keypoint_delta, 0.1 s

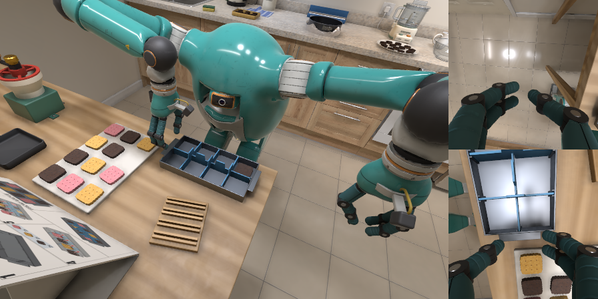R -123 435 495, 0 100 -1, -44 -1 -90, 53, tips 0 -36 145, 12 35 146, -12 35 146. L 287 358 205, 10 99 -4, -91 11 41, 12, tips 0 15 145, 12 -14 146, -12 -14 146. Base. Camera 510, 6 69 72, 100 -8 0

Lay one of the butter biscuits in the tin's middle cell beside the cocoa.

R453502513500500505496500497t500499500i500500500m500500500 L500500500t500500500i500500500m500500500
